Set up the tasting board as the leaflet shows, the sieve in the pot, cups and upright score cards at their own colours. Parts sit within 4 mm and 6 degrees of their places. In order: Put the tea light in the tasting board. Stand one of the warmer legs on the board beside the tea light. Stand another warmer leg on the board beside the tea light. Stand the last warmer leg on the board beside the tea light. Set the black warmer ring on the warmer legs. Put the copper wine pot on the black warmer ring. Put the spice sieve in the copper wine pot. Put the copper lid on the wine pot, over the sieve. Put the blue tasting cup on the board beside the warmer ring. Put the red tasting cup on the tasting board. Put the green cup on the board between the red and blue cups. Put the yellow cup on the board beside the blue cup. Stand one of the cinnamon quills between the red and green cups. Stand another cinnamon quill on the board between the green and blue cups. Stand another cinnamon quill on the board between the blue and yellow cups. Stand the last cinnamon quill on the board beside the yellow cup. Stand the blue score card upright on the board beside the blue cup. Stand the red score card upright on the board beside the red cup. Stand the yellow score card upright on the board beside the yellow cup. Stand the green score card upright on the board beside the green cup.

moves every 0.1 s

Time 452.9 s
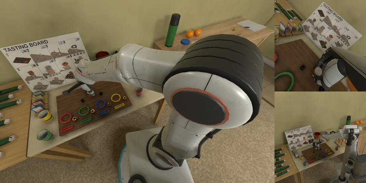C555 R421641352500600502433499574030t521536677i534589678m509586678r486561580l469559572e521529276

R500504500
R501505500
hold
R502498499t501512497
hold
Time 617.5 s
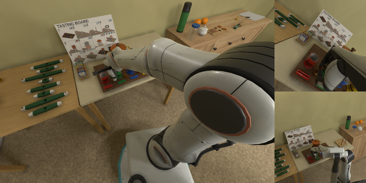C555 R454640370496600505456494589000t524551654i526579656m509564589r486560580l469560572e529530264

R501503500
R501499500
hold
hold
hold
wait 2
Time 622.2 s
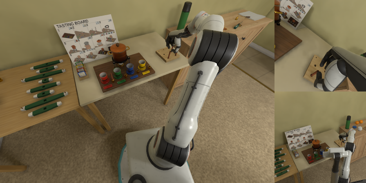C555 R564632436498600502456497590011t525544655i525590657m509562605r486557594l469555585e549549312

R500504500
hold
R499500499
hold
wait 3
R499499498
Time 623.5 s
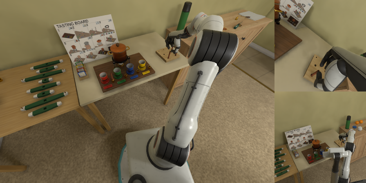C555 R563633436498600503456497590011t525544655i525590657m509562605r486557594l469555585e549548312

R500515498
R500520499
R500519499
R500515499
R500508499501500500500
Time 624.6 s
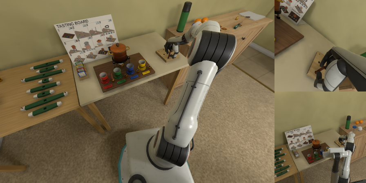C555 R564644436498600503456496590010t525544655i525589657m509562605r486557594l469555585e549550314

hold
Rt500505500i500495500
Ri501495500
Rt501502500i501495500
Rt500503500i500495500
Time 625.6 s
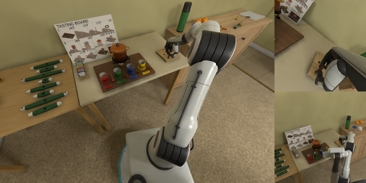C555 R564644436498600503456496590000t525551654i526580656m509561601r486557590l470556581e549550314

Ri501495498m500500495r500500496l501501496
Rm500500496r500500496
Rm500500496r500501496l500500497
Rt500505498m500500496r499501496l500500497
R499494499m500500496r499501496l500501497
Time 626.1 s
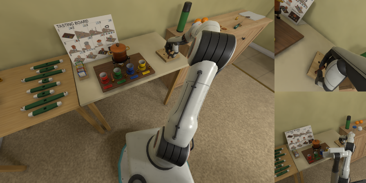C555 R564644436498600503456497590000t524551654i526580656m509562594r486558583l470557576e549550314

R500484499m500500496r499501496l500501497
R498471498
R496460496t501505498m500502498r500502498l500501498
R485462490
R470474481
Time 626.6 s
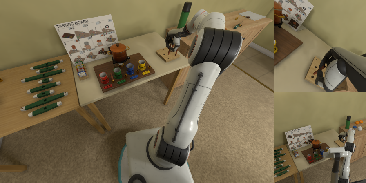C555 R559628433498600504456496590000t524551654i526580656m509564590r486560580l469559573e547546309

R458486474m500501499r499502499
R454490471
R455492471
R456493471
R456493471
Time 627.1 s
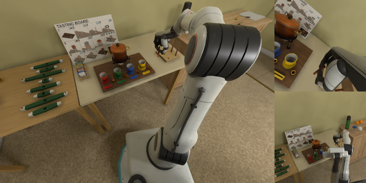C555 R535623418499600504456496590000t524551654i526580656m509564589r485561579l469559572e536535291

R456493471
R455493471
R455492471
R456492471
R456493471500499501500
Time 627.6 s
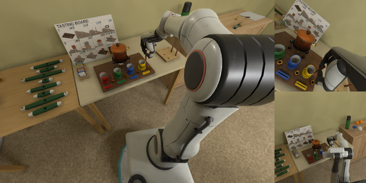C555 R510620402499600504456496590000t524551654i526580656m509564589r485561579l469559572e530531273

R456493472
R456493472
R456493471
R456492471
R459500474
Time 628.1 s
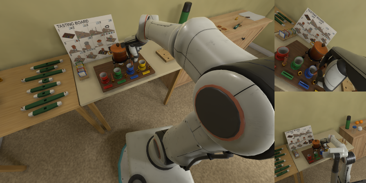C555 R486616387499600505456495590000t524551654i526580656m509564589r485561579l469559572e531530260

R463514477
R474527484
R489534492
R499531498
R501521500
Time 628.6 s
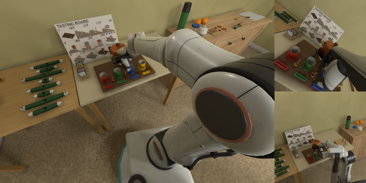C555 R477631381499600504455496589000t524551654i526580656m509564589r485561579l469559572e531530260

R501512500
R501505500
R501502499
hold
hold
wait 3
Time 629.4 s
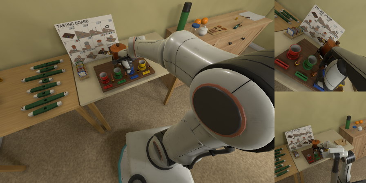C555 R476633381498600504455495589000t524551654i526580656m509564589r485561579l469559572e530530262

R502500500
hold
hold
hold
R501500500
R501501501501501502500
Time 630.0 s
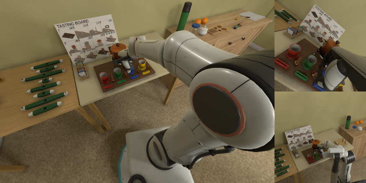C555 R477634381498600504455495589000t524551654i526580656m509564589r485561579l469559572e530530262

R501503501
R501504500
R501505500
R501505500
R501505499
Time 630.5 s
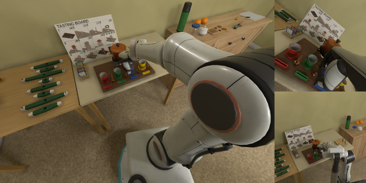C555 R477636381497600505456494590000t524551654i526580656m509564589r485561579l469559572e530530263

R501505499t502505498
R500505499
R500505500
R501505500
R501505500
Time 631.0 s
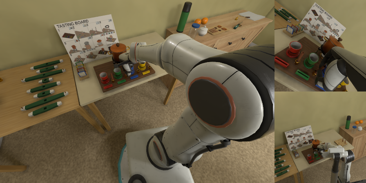C555 R477640381497600505456494590000t525551654i526580656m509564589r485561579l469559572e529530264

R501504499
hold
hold
R500499500
hold
hold
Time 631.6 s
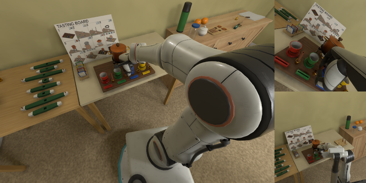C555 R477640381497600505456494590000t525551654i526580656m509564589r485561579l469559572e529530264

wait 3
Rt500503499i500497499
Rt500501500i500499500
Rt500499500i500501500
Rt500498500i500502500
Rt500498500i500502500
Rt500497500i500503500
Rt500495500i499506500m500498505r500499502l500499502
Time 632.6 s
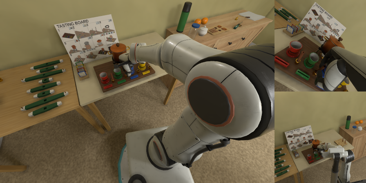C555 R477640381497600505456494590004t525548654i526583656m509564589r485561579l469559572e529530264

Rt500497500m500499508r500497509l500499505
Rm500499508r500498506l501498505
Ri500501500m499500509r501496506l502497508
R501495499i500501500m499499508r501497505l501498506
R501486499m500499505l501499505
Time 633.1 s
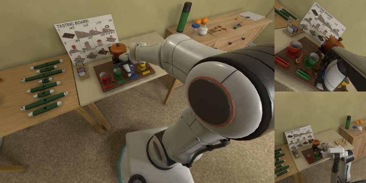C555 R477640381497600505456494590009t524545654i525588657m509562602r486556589l470556582e529530264

R507476499t500499501i500501500m500500503r500500503
R517469499500502500500r500501502
R530471498499504500500l500500501
R543483497499506500500t500499500m500500501r499501502
R551494497499507500500
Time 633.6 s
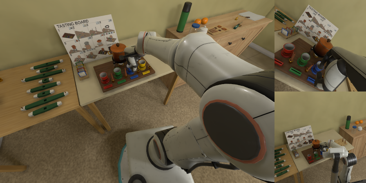C555 R489627381496600505461494592010t524544655i525590657m509562605r486556593l470555585e532531254

R552500496499507499500
R553501496499507499500
R553501497500507499500
R553502497499507498500
R553502499499507498500
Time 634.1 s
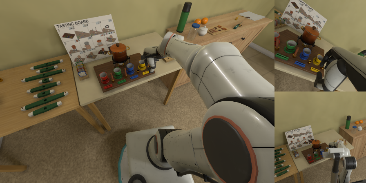C555 R514627379496600506473494596011t524544655i525590657m509562605r486557594l470555585e529531247

R553502502499508498500
R552502506499508498500
R551501512499509499500
R550501519499509499500
R546502525499509498500
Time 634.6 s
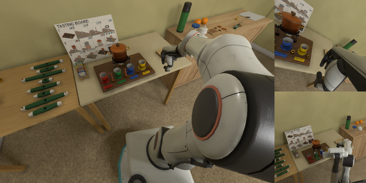C555 R542627383497600505488495599011t524544655i525590657m509562605r486557594l470555585e528530256

R541502532500510498500
R535501538500510498500
R530501543500509498500
R524501546500509498500
R518501548501508498500
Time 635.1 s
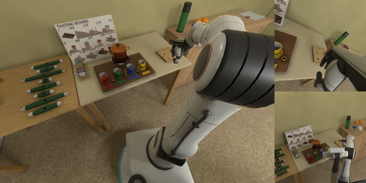C555 R563628405499600502506498600011t524544655i525590657m509562605r486557594l470555585e535532277

R514500551502508499500
R511500551501508499500
R510500552501507499500
R509500552502507498500
R509500551502507498500
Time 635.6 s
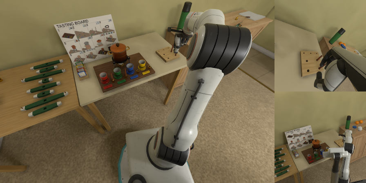C555 R570628433500600502520498598011t524544655i525590657m509562605r486557594l470555585e541540301

R508500552502507499500
R508502548502507499500
R507506541502506499500
R505509530502504499500
R502510516502502499500
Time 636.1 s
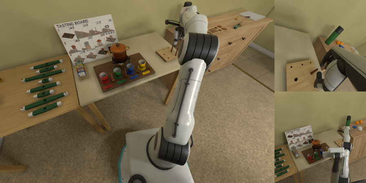C555 R575630456501600502531498595011t524544655i525590657m509562605r486557594l470555585e545556322

R500508505
R499505501
R499503500
hold
hold
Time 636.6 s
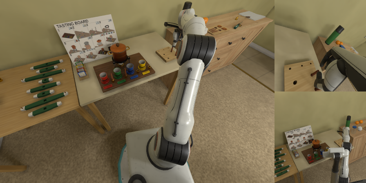C555 R575633458501600503531497595011t524544655i525590657m509562605r486557594l470555585e545557323

hold
hold
hold
R499499498
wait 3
R499506499500501500500
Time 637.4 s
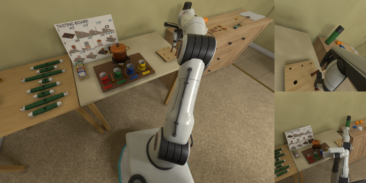C555 R574633458501600503531496595011t524544655i525590657m509562605r486557594l470555585e544556323

R499514498
R499520498
R500519499
R500514499
R500508499
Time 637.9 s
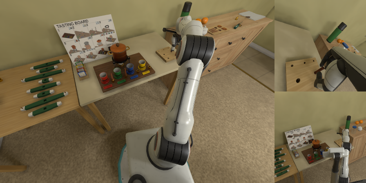C555 R574643458501600503532497595011t524544655i525590657m509562605r486557594l470555585e545558324

R500503499
R499502499
hold
hold
hold
Rt500505500i500495500
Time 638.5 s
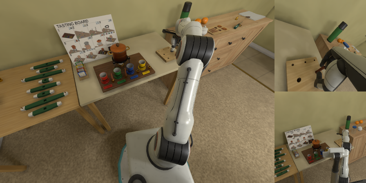C555 R574644458501600503532497595011t524544655i525590657m509562605r486557594l470555585e544558324

hold
Ri500495500
Rt500503500i501495500
Ri501495500
Rt500503500i501494500
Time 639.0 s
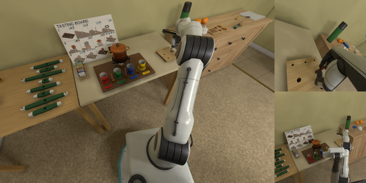C555 R574644458501600503532497595002t524549655i526583657m509562605r486557594l470555585e544558324

Rt500503500i500494500
Rt500500499i500499499
R500499499t500502498i500498498m500500498r500501498l501500499
Rt501505497i501496496m500499495r500500496l501501496
Ri501495497r500500496
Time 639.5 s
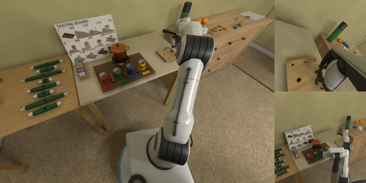C555 R574644458501600503532497595000t524551654i526579656m509562603r486557592l470556583e545558324

Rt501506498i501494498m500500495r500500496l501501496
Rm500500495r500500496l501501497
Rm500500496r500501496l501501497
Rm500500496r500501496l500501497
R500494499m500500496r500501496l500501497
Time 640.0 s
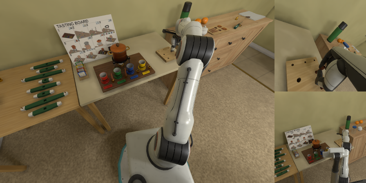C555 R574644458501600503532497595000t525551654i526579657m509561595r486558585l470558577e545558324

R500484499m500500496r500501496l500501497
R494475494500499500500m500501496r500501496l500501497
R484470486500496500500
R474474477500492500500m500502498r499502498l500501498
R466482470500490500500
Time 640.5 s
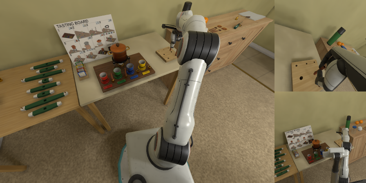C555 R570634454501600504528496596000t525551654i526579657m509562590r486559580l469559573e542551317

R461488466500489500500
R459490465499488500500
R460490464499488501500
R460490465499488501500
R460490465499488501500
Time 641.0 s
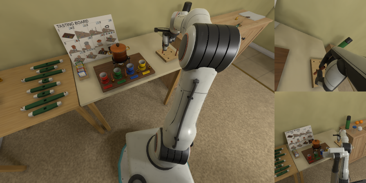C555 R547627434501600505505495600000t525551654i526579657m509564589r485560580l469560572e535538298

R459490465499487501500
R461490465498488501500
R460490464498488501500
R460490465499488501500
R460490465499488501500
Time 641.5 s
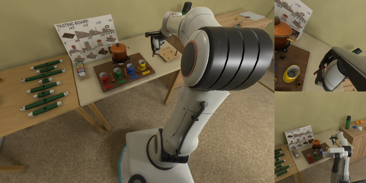C555 R525621415501600506483494598000t525551654i526579657m509564589r485560580l469560572e531532280

R460490465499488501500
R461491465499488501500
R461498466498488501500
R463510467498488501500
R471522474499490501500
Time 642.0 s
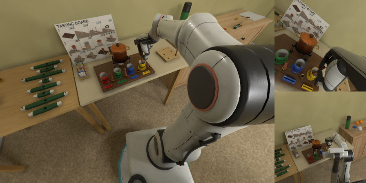C555 R504620397500600506461495592000t525551654i526579657m509564589r485560580l469560572e530530265

R482530484499494502500
R491530492
R497523497499499501500
R499512499
R500505499
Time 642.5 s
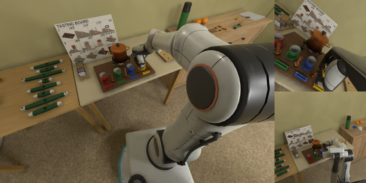C555 R498633392499600505456495590000t525551654i526579657m509564589r485560580l469560572e530530267

hold
R501501499
hold
hold
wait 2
R501501500499500501500
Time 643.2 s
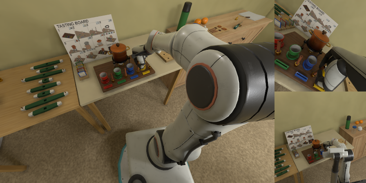C555 R498633392498600505456495590000t525551654i526579657m509564589r485560580l469560572e530530267

R501503500
R501504500500499501500
R501504500
R501505500
R500505499
